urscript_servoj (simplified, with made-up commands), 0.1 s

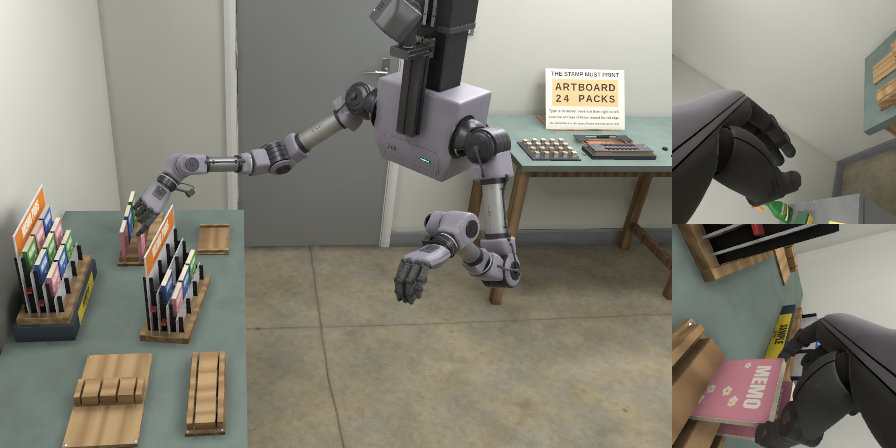R joints 29 38 67 58 -49 -80, 648 -577 119, 51 -39 -76, 69 72 9, 46, tips 15 4 124, 24 89 126, 5 43 67, -11 40 60, -27 38 54. L joints 9 25 131 11 -69 0, 539 355 294, 55 22 -80, -83 24 -50, 14, tips 15 -32 124, 22 -62 125, 5 -61 125, -12 -62 122, -31 -63 110. Torso joints 463. Base. Camera 1601 1037 1189, -66 -57 -50, -68 73 6
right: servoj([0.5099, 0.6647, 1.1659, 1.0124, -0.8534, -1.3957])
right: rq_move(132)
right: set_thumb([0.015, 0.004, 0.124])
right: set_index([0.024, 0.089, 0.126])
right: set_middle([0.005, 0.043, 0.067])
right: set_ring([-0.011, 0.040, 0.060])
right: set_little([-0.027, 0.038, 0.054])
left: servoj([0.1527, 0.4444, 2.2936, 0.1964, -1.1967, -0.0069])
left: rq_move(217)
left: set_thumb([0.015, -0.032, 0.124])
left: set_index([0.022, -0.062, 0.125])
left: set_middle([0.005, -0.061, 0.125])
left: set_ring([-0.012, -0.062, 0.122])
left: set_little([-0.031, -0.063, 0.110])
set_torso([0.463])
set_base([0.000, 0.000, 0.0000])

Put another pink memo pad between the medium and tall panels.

right: servoj([0.5105, 0.6671, 1.1715, 1.0104, -0.8578, -1.3899])
right: rq_move(170)
right: set_thumb([0.016, 0.013, 0.125])
right: set_index([0.023, 0.081, 0.126])
right: set_middle([0.005, 0.043, 0.065])
right: set_ring([-0.011, 0.041, 0.058])
right: set_little([-0.027, 0.038, 0.053])
left: rq_move(216)
left: set_index([0.022, -0.063, 0.125])
left: set_little([-0.031, -0.062, 0.109])
set_base([0.000, 0.000, 0.0003])
